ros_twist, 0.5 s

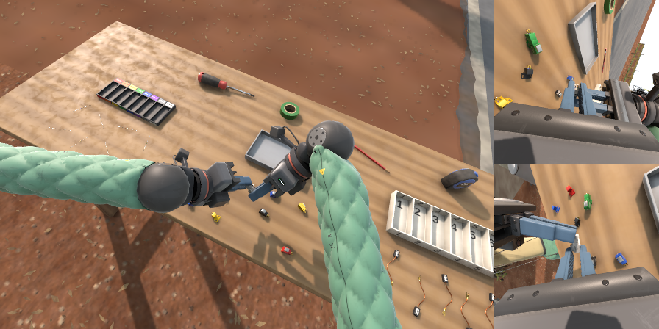R 901 -221 74, -37 44 -82, 88 -12 -46, 14. L 905 -184 84, 65 -50 -57, 37 -45 81, 10. Camera 628 -258 621, 52 14 -85, 43 -90 11

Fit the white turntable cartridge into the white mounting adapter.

right_twist: {linear: {x: 0.003, y: -0.010, z: 0.008}, angular: {x: -0.01, y: 0.00, z: 0.00}}
right_gripper: {position: 0.029}
left_twist: {linear: {x: 0.000, y: 0.000, z: 0.000}, angular: {x: 0.00, y: 0.00, z: 0.00}}
left_gripper: {position: 0.001}
